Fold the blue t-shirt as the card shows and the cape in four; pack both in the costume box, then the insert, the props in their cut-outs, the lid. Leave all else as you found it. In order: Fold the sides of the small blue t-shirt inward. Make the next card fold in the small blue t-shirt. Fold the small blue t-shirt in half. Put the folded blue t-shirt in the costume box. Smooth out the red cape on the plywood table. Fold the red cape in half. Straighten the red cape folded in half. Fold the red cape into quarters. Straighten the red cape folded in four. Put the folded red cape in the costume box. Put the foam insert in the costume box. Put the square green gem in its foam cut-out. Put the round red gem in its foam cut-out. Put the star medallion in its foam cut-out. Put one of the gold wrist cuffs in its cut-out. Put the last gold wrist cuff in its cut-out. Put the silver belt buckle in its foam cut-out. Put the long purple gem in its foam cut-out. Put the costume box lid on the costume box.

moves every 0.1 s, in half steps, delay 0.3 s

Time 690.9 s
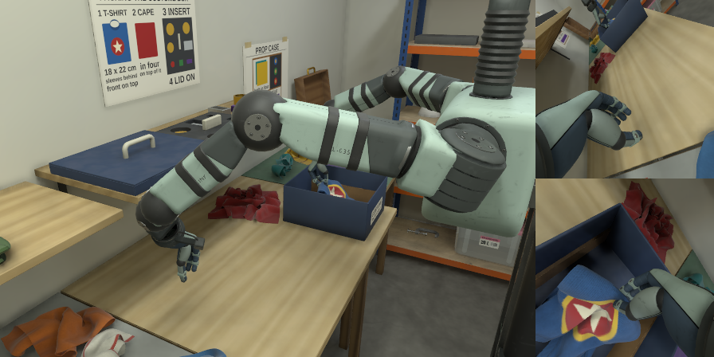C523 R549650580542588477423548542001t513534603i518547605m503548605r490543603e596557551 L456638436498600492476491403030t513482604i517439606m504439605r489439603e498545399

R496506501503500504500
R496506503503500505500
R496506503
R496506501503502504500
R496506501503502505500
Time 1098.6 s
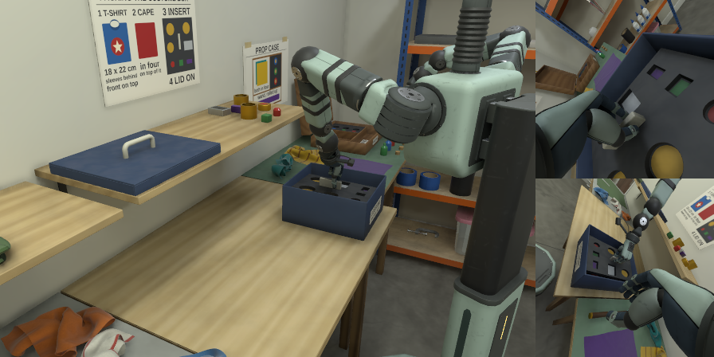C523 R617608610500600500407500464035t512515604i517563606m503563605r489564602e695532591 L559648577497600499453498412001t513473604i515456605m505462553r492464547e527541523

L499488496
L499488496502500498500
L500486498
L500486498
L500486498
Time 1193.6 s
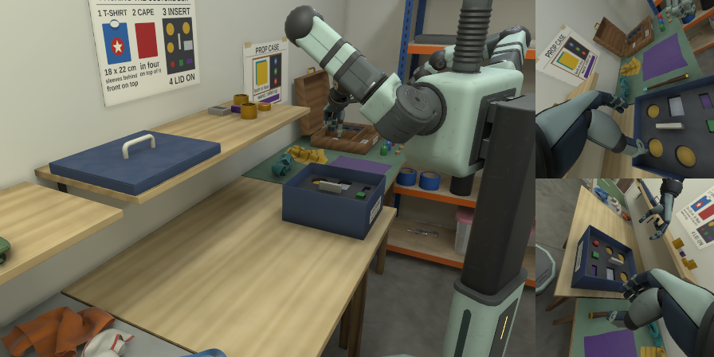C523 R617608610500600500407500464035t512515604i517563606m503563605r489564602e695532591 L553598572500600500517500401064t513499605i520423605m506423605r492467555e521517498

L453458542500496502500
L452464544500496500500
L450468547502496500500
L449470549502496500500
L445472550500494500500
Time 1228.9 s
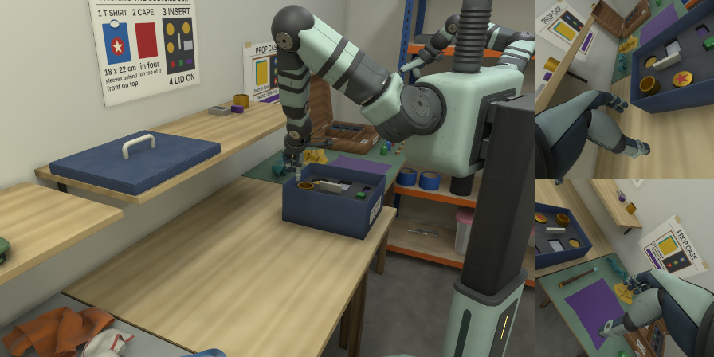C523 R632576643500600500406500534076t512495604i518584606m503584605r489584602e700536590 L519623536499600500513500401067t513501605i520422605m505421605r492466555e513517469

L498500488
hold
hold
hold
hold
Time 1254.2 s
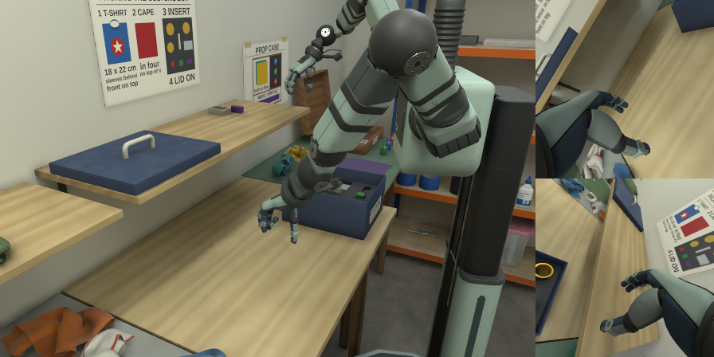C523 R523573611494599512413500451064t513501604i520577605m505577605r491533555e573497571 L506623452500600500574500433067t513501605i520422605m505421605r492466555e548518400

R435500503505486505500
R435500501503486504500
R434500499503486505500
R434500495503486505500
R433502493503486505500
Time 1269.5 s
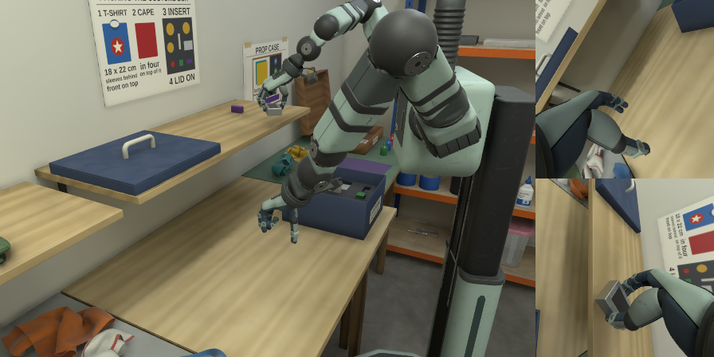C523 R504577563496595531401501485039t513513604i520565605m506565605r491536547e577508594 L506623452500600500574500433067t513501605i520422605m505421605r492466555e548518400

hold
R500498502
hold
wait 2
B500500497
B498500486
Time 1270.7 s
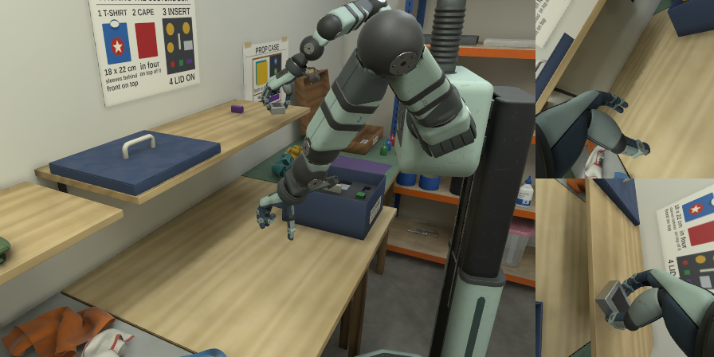C523 R510577571499595531400501493039t513513604i520565605m506565605r491536547e586508596 L504623460500600500569500427067t513501605i520422605m505421605r492466555e542518405

B491501429
B491502429
B492502433
B494501441
B495501452
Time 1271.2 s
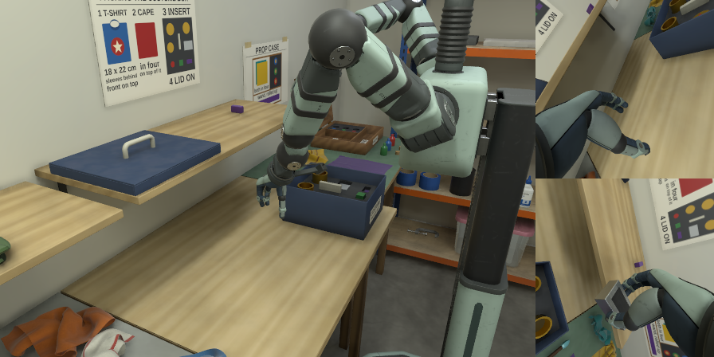C523 R538577594507595530402501519039t513513604i520565605m506565605r491536547e617508598 L503623488500600500548500412067t513501605i520422605m505421605r492466555e525518425

B496501464
B497500478
hold
hold
hold
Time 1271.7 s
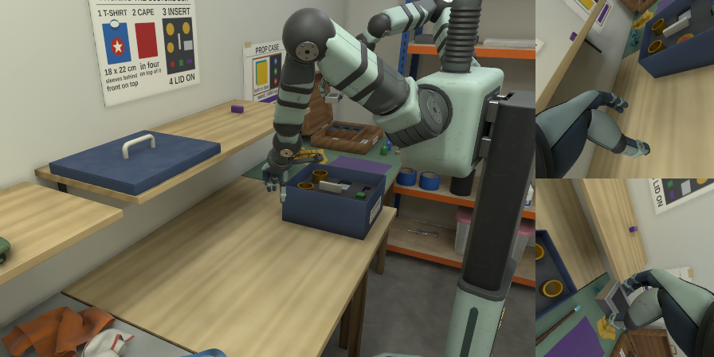C523 R557577604511595529406501534039t513513604i520565605m506565605r491536547e635508596 L506623505500600500533500406067t513501605i520422605m505421605r492466555e518518438

hold
hold
hold
R505504497
R505512495500502500500
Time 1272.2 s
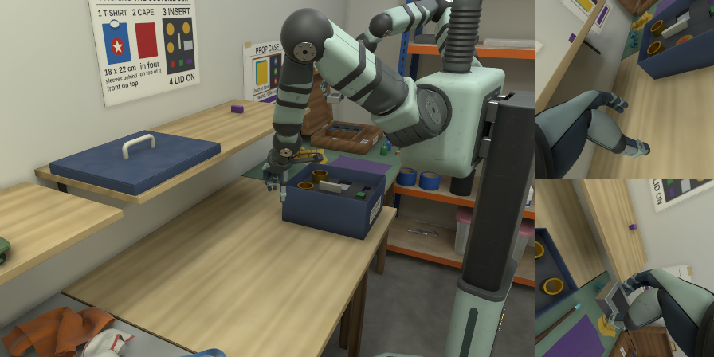C523 R558577604512595529406501535039t513513604i520565605m506565605r491536547e637508595 L506623505500600500533500405067t513501605i520422605m505421605r492466555e518518440

R506524491
R509534484500504500500
R513548481500506500500
R514560479500506500500
R514568477500506502500i500492499m499493499r500501500
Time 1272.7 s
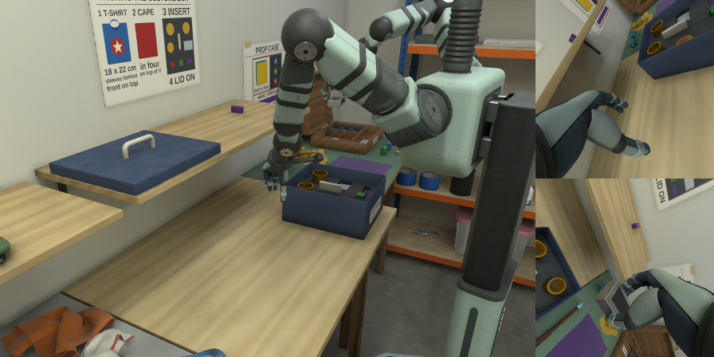C523 R559582602512595528407501536039t513513604i520565605m506565605r491536547e635508595 L506623505500600500533500405067t513501605i520422605m505421605r492466555e518518440

R516570476500508502500
R516570478500508500500
R514572481500506500500e442528506
R515574483500506500500e438536504
R515574483500508500500e433538501
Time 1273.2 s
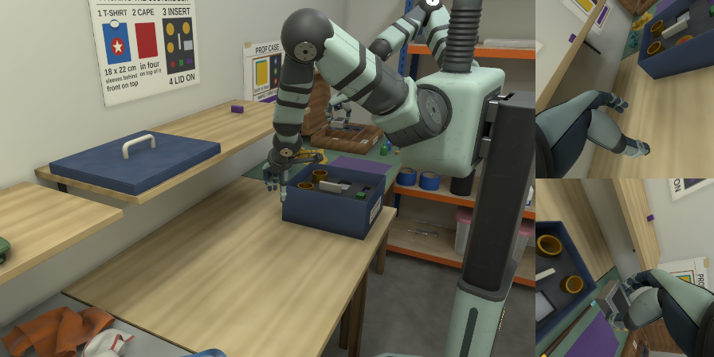C523 R562601596514595528410501543039t513513604i520565605m505565605r491536547e623511596 L506623505500600500533500405067t513501605i520422605m505421605r492466555e518518440

R515572485500508500500
R516572487500506500500
R516572487500504500500
R516574489500504502500
R513572493500504502500
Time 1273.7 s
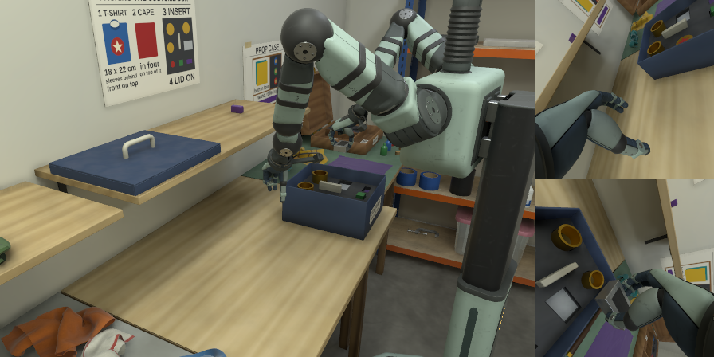C523 R565621592516595527412501548039t513513604i520565605m505565605r491536547e605522595 L506623505500600500533500405067t513501605i520422605m505421605r492466555e518518440

R507566496500504500500
R506554499
R504544501e487544509
R504530501e496534511
R504516501
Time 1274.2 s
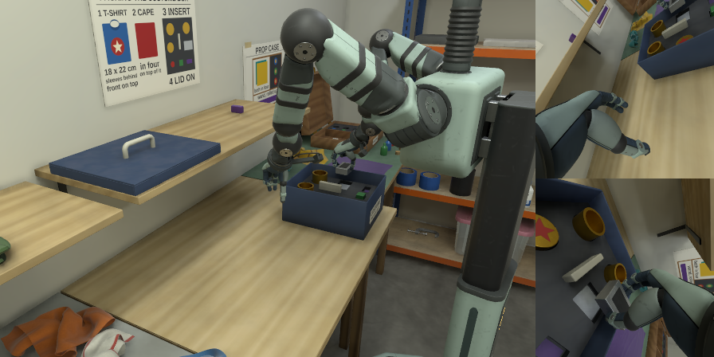C523 R567638591517595527414501551039t513513604i520565605m505565605r491536547e594534594 L506623505500600500533500405067t513501605i520422605m505421605r492466555e518518440

R504506501
hold
hold
hold
R502500500
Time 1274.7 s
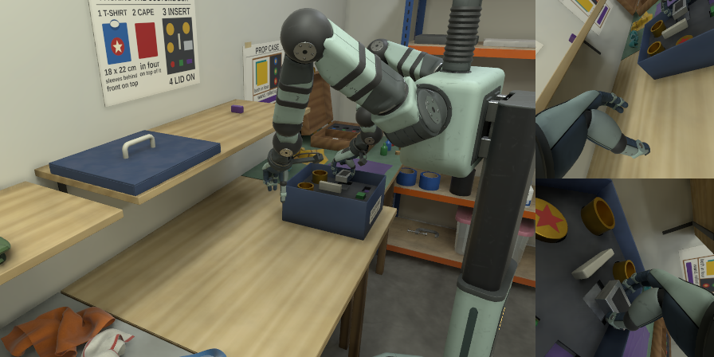C523 R568644591516595527414500551039t513513604i520565605m505565605r491536547e591542595 L506623505500600500533500405067t513501605i520422605m505421605r492466555e518518440

R500504502500498502500
R500506502500496502500
R500506502498496502500
R502508502498496502500
R502508502500496502500
R502508500
R502508498
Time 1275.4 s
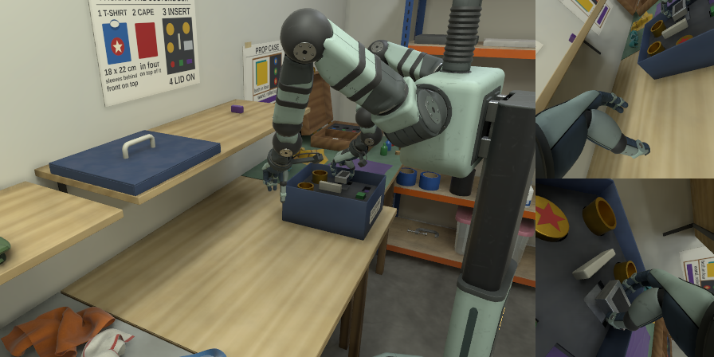C523 R567646592514595527413500549039t513513604i520565605m505565605r491536547e593543597 L506623505500600500533500405067t513501605i520422605m505421605r492466555e518518440

R502508498
R502508500
R504508499
R504508499
R502510500
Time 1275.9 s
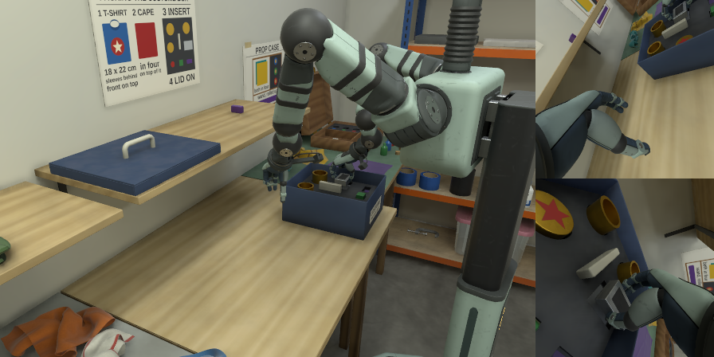C523 R567648592514595527412499548039t513513604i520565605m505565605r491536547e593546597 L506623505500600500533500405067t513501605i520422605m505421605r492466555e518518440

R502510500
R502508500
R504498499
R504496499
hold
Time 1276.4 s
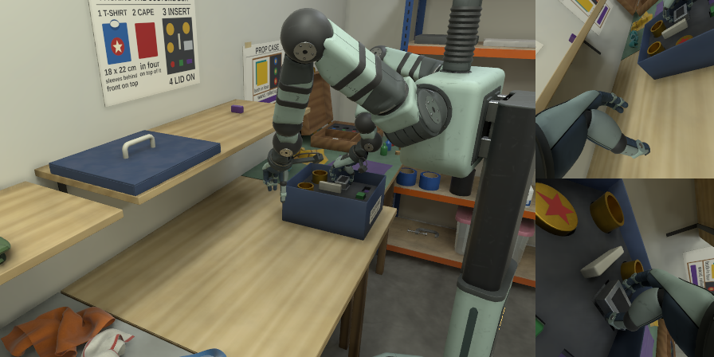C523 R567651592513595527412499547039t513513604i520565605m505565605r491536547e592548597 L506623505500600500533500405067t513501605i520422605m505421605r492466555e518518440

hold
hold
hold
R504496497
R503496495
R503498495
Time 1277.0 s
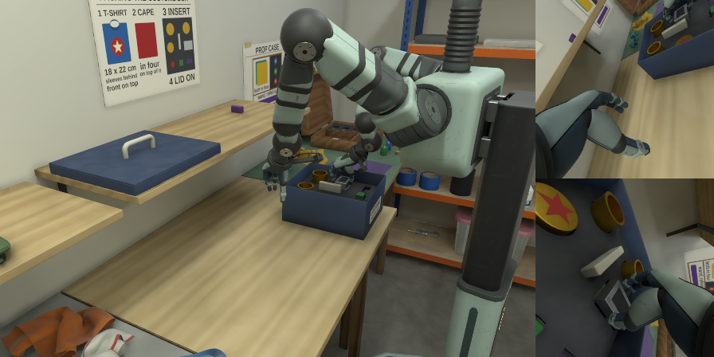C523 R567651592514595527412499548039t513513604i520565605m505565605r491536547e592547597 L506623505500600500533500405067t513501605i520422605m505421605r492466555e518518440

hold
R504502497
hold
R502504500
R502504500
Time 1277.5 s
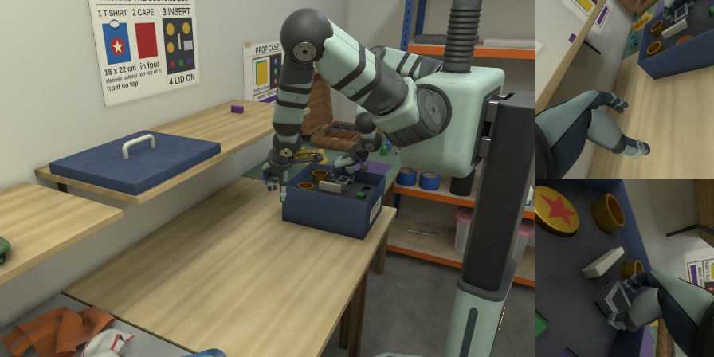C523 R567650591514595527412499548039t513513604i520565605m505565605r491536547e592547597 L506623505500600500533500405067t513501605i520422605m505421605r492466555e518518440

R504504499
R504504499
hold
hold
hold
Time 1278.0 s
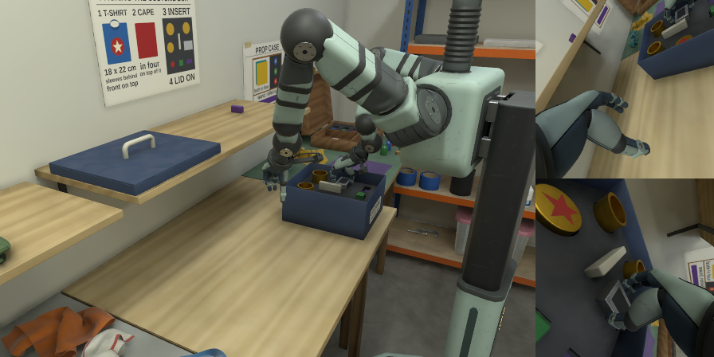C523 R567652591514595527412499548039t513513604i520565605m505565605r491536547e591548597 L506623505500600500533500405067t513501605i520422605m505421605r492466555e518518440

Rt500508499i500496499m500496499
Rt500501500i500499500m500499500
Rt500499500i500501500m500501500
hold
Rt500499500i500501500m500501500
Ri500502500m500501500
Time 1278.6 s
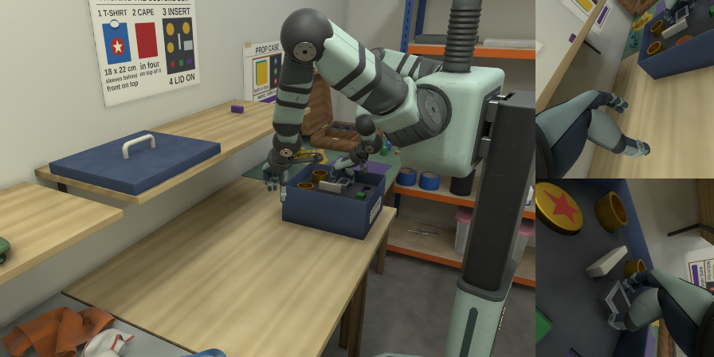C523 R567652591514595527412499548042t513512604i520566605m505566606r491536547e591549597 L506623505500600500533500405067t513501605i520422605m505421605r492466555e518518440

Rt500496500i500504500m500504500
Rt500497500
Rt500498500r500499503
Rr500498505
Rr500498506
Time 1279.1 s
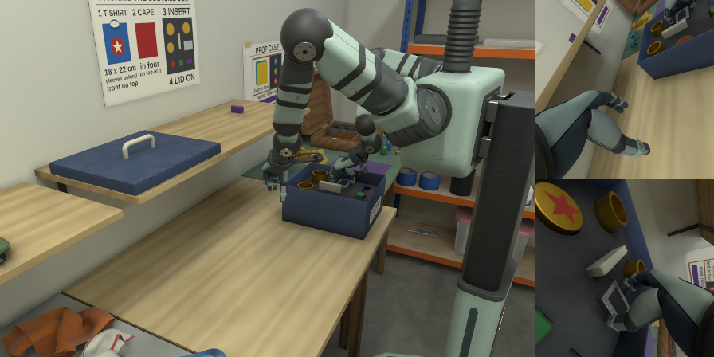C523 R567652591514595527412499548049t512509604i520570605m505570606r491536547e591548597 L506623505500600500533500405067t513501605i520422605m505421605r492466555e518518440

Rr500499505
hold
Rr500500502
hold
R502496500
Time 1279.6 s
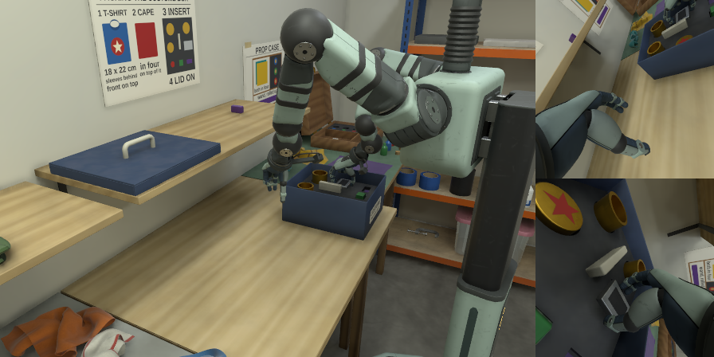C523 R567652591514595527412499548050t512508604i520570605m505570606r491534554e591548597 L506623505500600500533500405067t513501605i520422605m505421605r492466555e518518440

R502488500
R502478500
R504468499
R504464499
R502462500
R502472500
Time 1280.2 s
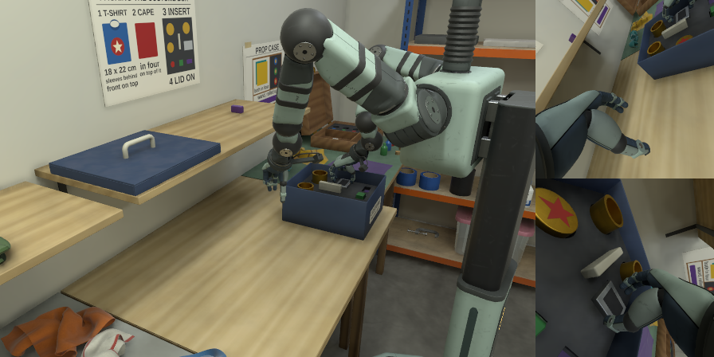C523 R567648591514595527412499548050t512508604i520570605m505570606r491534555e592544597 L506623505500600500533500405067t513501605i520422605m505421605r492466555e518518440

R504486499
hold
hold
R502500500
hold
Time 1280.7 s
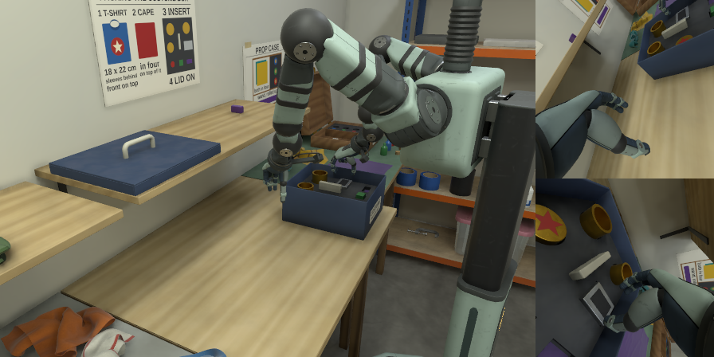C523 R568642591513595527412499548050t512508604i520570605m505570606r491534555e594539596 L506623505500600500533500405067t513501605i520422605m505421605r492466555e518518440

hold
R502500500
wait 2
R504492499t500502500i500498500m500498500
R502484500t500505500m500498499
R500470502t500502500m500499500
R500456502
R500440502
R496428503500498500500t500501500i500498500m500498500e548444505
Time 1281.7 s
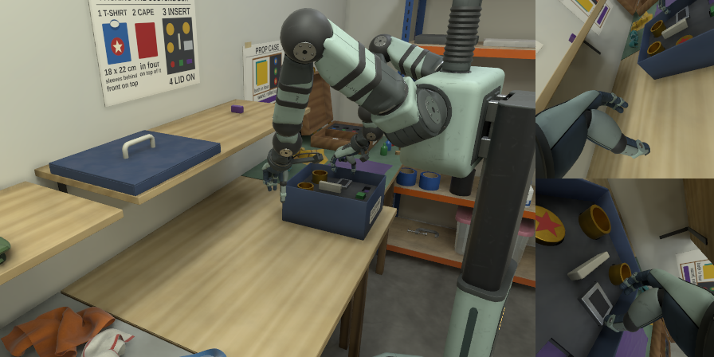C523 R567640591514595527412499548046t513511604i520569605m505569605r491534555e595536596 L506623505500600500533500405067t513501605i520422605m505421605r492466555e518518440

R495422505498496500500t500502500i500499500m500499500
R495420507498494500500t500507500i499497500m500496499r500500499
R498420513498490500500t500501500i500499500m500499500r500499500
R500422520496486501500t500505500i500497500m500497500
R502424528494484501500t500498500i500499500m500499500r500500501
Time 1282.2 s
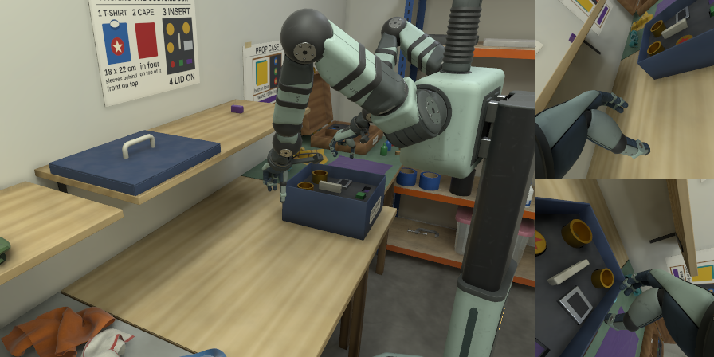C523 R566622592513596527411499546043t513512604i520567605m505568606r491534555e609521597 L506623505500600500533500405067t513501605i520422605m505421605r492466555e518518440

R505424534496484501500
R506426542496486501500e602508520
R508428547496486501500t500499500
R511428553496484501500
R512430557496484501500
